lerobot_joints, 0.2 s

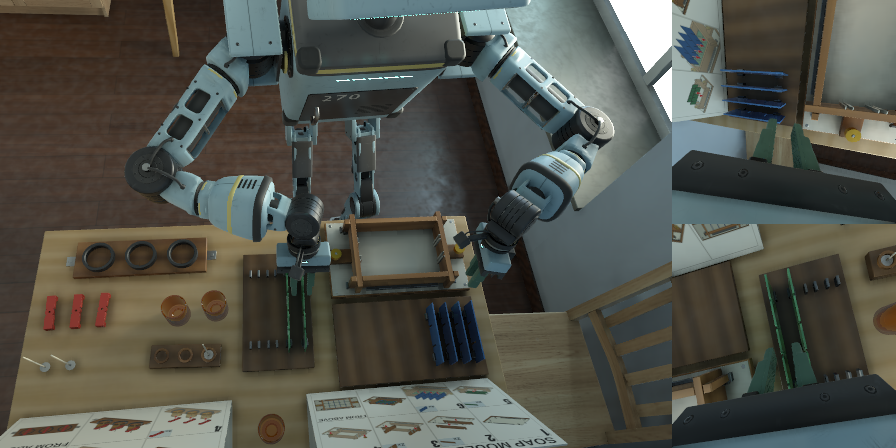R joints 93 45 -79 117 -129 87 76, 511 -198 884, 40 -5 -92, -11 -99 0, 23. L joints 104 42 -79 102 -105 82 -46, 558 179 941, 24 -13 -96, -93 24 -27, 22. Torso joints 425. Base. Camera 861 -299 1914, -43 18 -88, 18 98 11
{"right_j1.pos": 92.7, "right_j2.pos": 45.2, "right_j3.pos": -78.8, "right_j4.pos": 117.4, "right_j5.pos": -128.8, "right_j6.pos": 87.5, "right_j7.pos": 76.4, "right_grip.pos": 21, "left_j1.pos": 104.0, "left_j2.pos": 41.8, "left_j3.pos": -78.6, "left_j4.pos": 101.5, "left_j5.pos": -105.1, "left_j6.pos": 81.8, "left_j7.pos": -46.1, "left_grip.pos": 20, "t1.pos": 424.6, "forward.pos": 0.0, "left.pos": 0.0, "turn_left.pos": 0.0}

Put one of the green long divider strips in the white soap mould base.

{"right_j1.pos": 92.7, "right_j2.pos": 45.2, "right_j3.pos": -78.7, "right_j4.pos": 117.5, "right_j5.pos": -128.8, "right_j6.pos": 87.5, "right_j7.pos": 76.4, "right_grip.pos": 21, "left_j1.pos": 104.3, "left_j2.pos": 38.9, "left_j3.pos": -79.0, "left_j4.pos": 98.3, "left_j5.pos": -109.8, "left_j6.pos": 80.3, "left_j7.pos": -37.4, "left_grip.pos": 20, "t1.pos": 424.4, "forward.pos": 0.0, "left.pos": -0.1, "turn_left.pos": 0.0}
